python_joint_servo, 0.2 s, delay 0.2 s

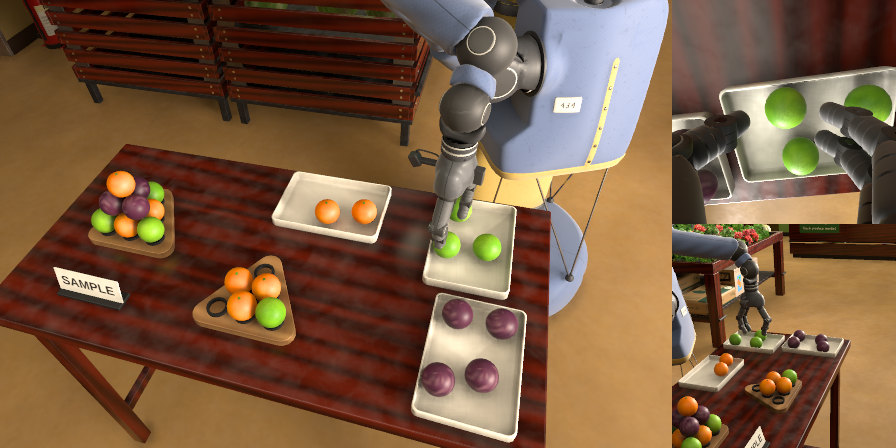R joints 0 135 9 125 -65 40 -5, 521 -473 97, 1 0 -100, -81 58 -1, 66, tips 0 -45 177, 15 44 178, -15 43 178. Torso joints 337. Base. Camera 1162 -739 833, -68 5 -73, 13 99 -6
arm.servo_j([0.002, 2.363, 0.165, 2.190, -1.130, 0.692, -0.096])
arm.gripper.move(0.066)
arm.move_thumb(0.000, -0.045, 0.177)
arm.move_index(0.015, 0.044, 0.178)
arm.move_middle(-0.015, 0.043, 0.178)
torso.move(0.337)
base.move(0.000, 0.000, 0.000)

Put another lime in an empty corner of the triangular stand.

arm.servo_j([-0.042, 2.328, 0.160, 2.227, -1.098, 0.617, -0.055])
arm.gripper.move(0.051)
arm.move_thumb(0.000, -0.037, 0.177)
arm.move_index(0.015, 0.035, 0.178)
arm.move_middle(-0.015, 0.035, 0.178)
